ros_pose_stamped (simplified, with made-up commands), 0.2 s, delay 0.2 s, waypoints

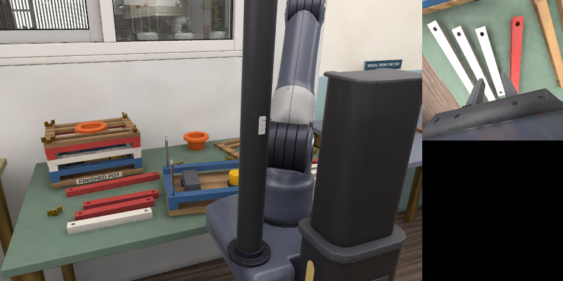R 402 -280 109, -1 0 -100, 100 -7 -1, 38. Base. Camera -546 417 549, 88 -33 -34, -35 -94 0
pose: {position: {x: 0.4019, y: -0.2800, z: 0.1092}, orientation: {x: -0.732, y: -0.681, z: 0.001, w: 0.003}}
gripper: {position: 0.0377}
base: {forward: 0.0000, left: 0.0000, turn_left: 0.000}

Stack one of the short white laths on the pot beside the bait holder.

pose: {position: {x: 0.4016, y: -0.2800, z: 0.1013}, orientation: {x: -0.732, y: -0.681, z: 0.001, w: 0.002}}
base: {forward: -0.0004, left: 0.0004, turn_left: 0.000}
